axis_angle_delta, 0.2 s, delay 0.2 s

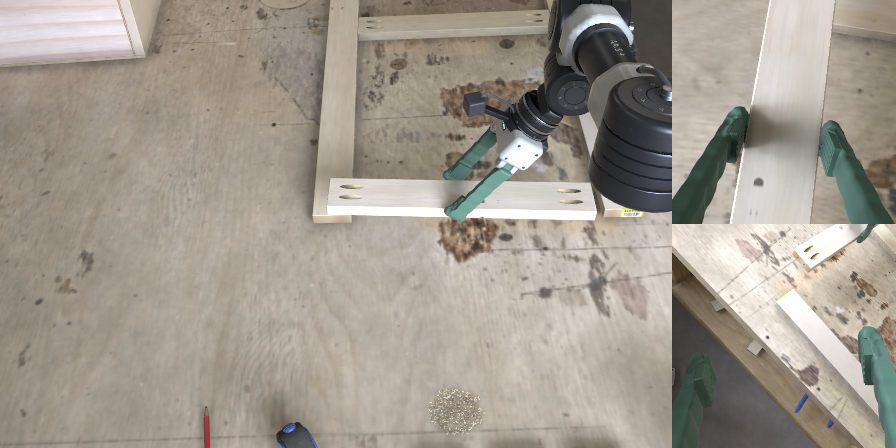R 422 3 293, 23 64 -73, 92 11 39, 124. L 691 423 89, 43 37 -83, 66 -75 0, 62. Camera 177 1112 920, 53 -45 -72, -70 -71 -7

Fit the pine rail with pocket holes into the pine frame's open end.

right position: 0.0 0.0 0.0; rotation: 0.86 -0.43 -0.28 0.1
left position: 1.7 -6.0 -2.6; rotation: 0.08 -0.03 1.00 2.0; gripper: 5.0
